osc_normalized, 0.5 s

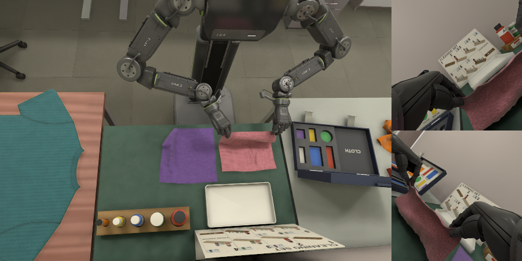R 429 -20 889, 46 33 -83, 76 35 55, 0, tips 12 34 106, 20 42 106, 5 45 107, -8 36 47, -18 35 42. L 429 184 889, 54 -8 -84, -84 4 -54, 0, tips 13 -35 105, 21 -40 105, 3 -38 106, -9 -36 47, -18 -35 43. Base. Camera 766 -261 1814, -36 11 -93, 6 99 9

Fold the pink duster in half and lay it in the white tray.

[0.506, -0.099, 0.406, -0.036, 0.521, -0.209, 0.99, 0.000, 0.000, 0.000, 0.000, 0.000, 0.000, 0.000, 0.000, 0.000, 0.000, 0.000, 0.000, 0.000, 0.000, 0.000, 0.508, -0.076, 0.410, -0.107, 0.498, -0.170, 1.00, 0.000, 0.000, 0.000, 0.000, 0.000, 0.000, 0.000, 0.000, 0.000, 0.000, 0.000, 0.000, 0.000, 0.000, 0.000, 0.000, 0.000, 0.000]
